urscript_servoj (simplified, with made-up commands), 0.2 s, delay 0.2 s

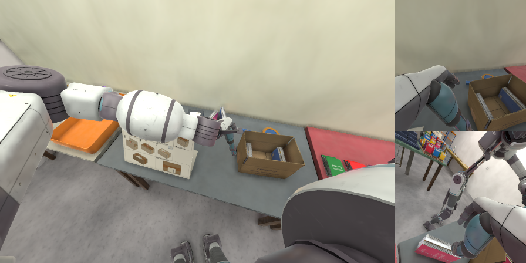R joints -8 122 -69 114 9 50 -6, 91 -578 174, 8 13 -99, -13 99 12, 51, tips 21 22 153, 30 93 155, 6 94 154. L joints 96 14 -110 122 29 -54 121, 427 -274 252, -19 -46 -87, -93 37 1, 119, tips 21 14 152, 30 -130 154, 6 -130 155. Torso joints 557. Base. Head -14 52. Camera 117 -19 771, 60 -15 -78, -25 -97 0
right: servoj([-0.1434, 2.1222, -1.2083, 1.9873, 0.1487, 0.8712, -0.1087])
right: rq_move(146)
right: set_thumb([0.021, 0.022, 0.153])
right: set_index([0.030, 0.093, 0.155])
right: set_middle([0.006, 0.094, 0.154])
left: servoj([1.6712, 0.2466, -1.9282, 2.1258, 0.5007, -0.9408, 2.1046])
left: rq_move(0)
left: set_thumb([0.021, 0.014, 0.152])
left: set_index([0.030, -0.130, 0.154])
left: set_middle([0.006, -0.130, 0.155])
set_torso([0.557])
set_base([0.000, 0.000, 0.0000])
set_head([-0.2513, 0.9017])

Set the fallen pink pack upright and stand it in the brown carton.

right: servoj([-0.2351, 2.1862, -1.1102, 2.0534, 0.0599, 0.7173, -0.0361])
right: set_thumb([0.022, 0.022, 0.153])
right: set_index([0.031, 0.093, 0.155])
left: servoj([1.6708, 0.2438, -1.9275, 2.1268, 0.4997, -0.9449, 2.1063])
left: set_thumb([0.021, 0.014, 0.151])
left: set_middle([0.006, -0.131, 0.155])
set_base([0.000, 0.000, 0.0002])
set_head([-0.2532, 0.9021])
